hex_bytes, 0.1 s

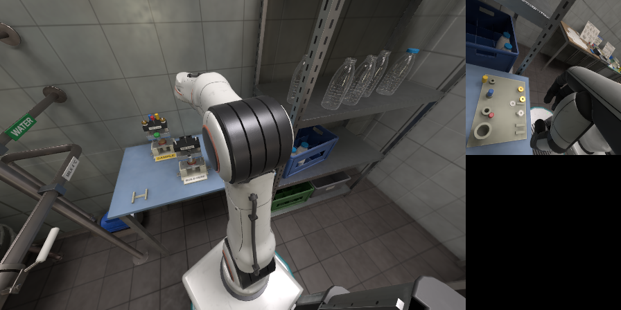R -16 465 526, 0 100 -2, 98 0 -20, 25, tips 23 33 156, 24 97 156, 9 62 106, -14 57 94, -30 55 84. Base. Camera 1461, 0 70 71, 100 0 0

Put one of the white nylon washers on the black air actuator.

8078598968077FC832D418007F27FE7F582B81280080080D80080281480A800817800800800
